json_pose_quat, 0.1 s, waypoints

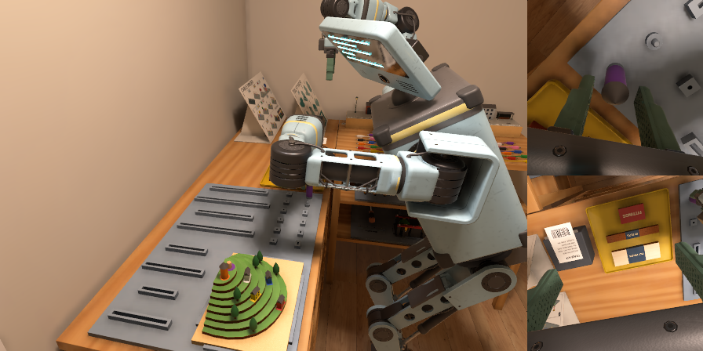R 352 -251 395, 0 0 -100, 0 100 0, 110. L 387 -28 67, -1 0 -100, 82 57 -1, 40. Base. Camera 288 1016 635, 21 -86 -46, -97 -23 -2
{"right": {"position": [0.352, -0.251, 0.395], "rotation": [0.000, 0.000, -1.000, 0.000], "gripper": 0.110}, "left": {"position": [0.387, -0.028, 0.067], "rotation": [0.002, -0.463, -0.887, 0.003], "gripper": 0.040}, "base": [0.000, 0.000, 0.000]}

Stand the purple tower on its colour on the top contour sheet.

{"right": {"rotation": [-0.001, 0.000, -1.000, 0.000]}, "left": {"position": [0.386, -0.028, 0.067], "rotation": [-0.001, -0.457, -0.889, 0.001], "gripper": 0.021}}
